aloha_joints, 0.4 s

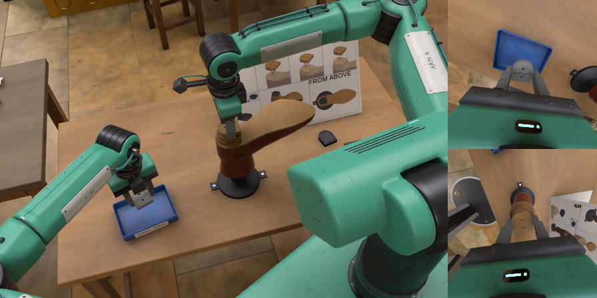R joints 103 35 -95 107 101 -89 5, 542 -120 243, 0 -1 -100, 92 -39 0, 45. L joints 90 31 -99 96 -91 81 -121, 602 120 102, 0 0 -100, -10 -100 0, 45. Torso joints 579. Camera 1 235 989, 52 -32 -79, -60 -79 -7
[1.565, 0.547, -1.732, 1.669, -1.596, 1.405, -2.114, 0.41, 1.801, 0.611, -1.660, 1.870, 1.755, -1.562, 0.080, 0.41, 0.579]

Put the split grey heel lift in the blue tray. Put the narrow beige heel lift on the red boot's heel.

[1.565, 0.546, -1.732, 1.668, -1.596, 1.406, -2.114, 0.32, 1.787, 0.612, -1.666, 1.873, 1.741, -1.553, 0.082, 0.32, 0.579]
